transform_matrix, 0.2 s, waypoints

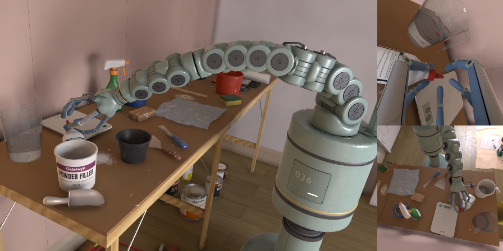R 566 -681 87, 40 -71 -58, -81 -57 13, 47, tips 0 -33 192, 26 -8 191, 16 23 191, -16 22 191, -30 -10 192. Camera 1163 252 604, -73 -54 -42, -63 77 11
matrix: 0.420 -0.812 0.405 0.566 -0.418 -0.569 -0.708 -0.681 0.806 0.129 -0.578 0.087; gripper: 0.047; thumb: 0.000 -0.033 0.192; index: 0.026 -0.008 0.191; middle: 0.016 0.023 0.191; ring: -0.016 0.022 0.191; little: -0.030 -0.010 0.192

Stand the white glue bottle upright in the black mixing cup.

matrix: 0.421 -0.813 0.403 0.566 -0.420 -0.568 -0.708 -0.680 0.804 0.129 -0.580 0.089; gripper: 0.046; thumb: 0.000 -0.029 0.191; index: 0.027 -0.008 0.191; ring: -0.017 0.023 0.191; little: -0.027 -0.009 0.191
